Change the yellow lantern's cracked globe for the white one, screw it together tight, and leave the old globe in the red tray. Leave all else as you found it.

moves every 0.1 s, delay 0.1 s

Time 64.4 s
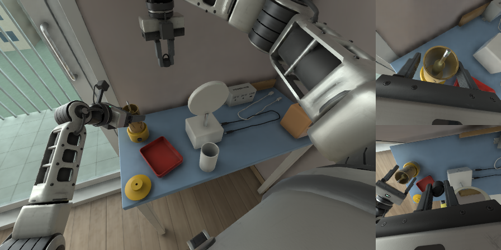C548 R485558367500600500591500541024e545522331 L453600354538563568588500452074e437585247 E470547

L500500500
L500499500500500500479
hold
L500500500
hold
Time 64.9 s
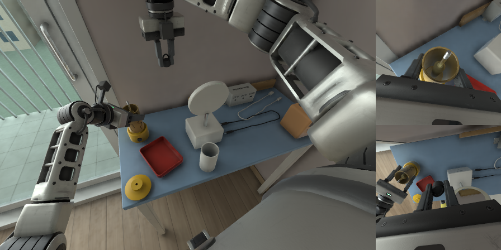C548 R485558367500600500591500541024e545522331 L453601355538563568588500452058e437585247 E470547

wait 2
L500489500
L500477500e501496505
L500467500
L500461500
L499457501
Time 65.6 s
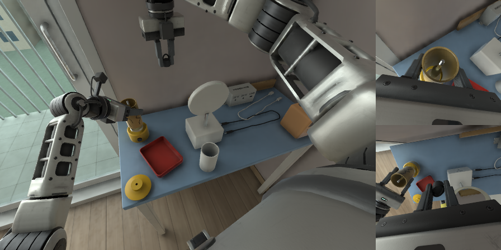C548 R485558367500600500591500541024e545522331 L453594354538563568588500452057e437583249 E470547

L500457500
L501457500e489482512
L500460500e488481512
L499469500e492484509
L500478500
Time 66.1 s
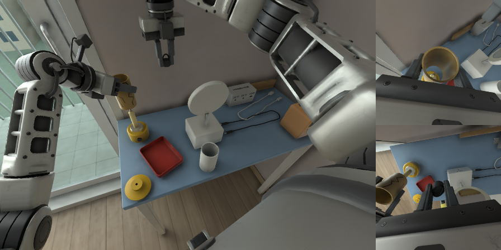C548 R485558367500600500591500541024e545522331 L453569355537563568588500452057e432574256 E470547

L500489500
L501497500
hold
hold
L511501488501503500500
